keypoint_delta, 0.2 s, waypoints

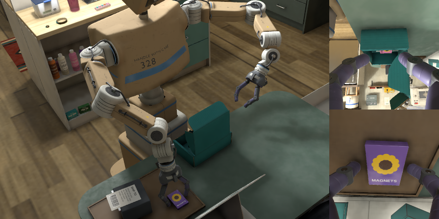R -60 1173 880, 15 97 -22, 84 0 55, 64, tips 0 -41 146, 0 40 146. L 249 1067 1307, -57 70 -43, 60 0 -80, 39, tips 0 28 146, 0 -28 147. Base. Camera 1196, -6 64 77, 100 9 0

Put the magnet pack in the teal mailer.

R500502500519500513481500488t500512500i500488501 L500500500500500500501501500t500500500i500500500 B500499500
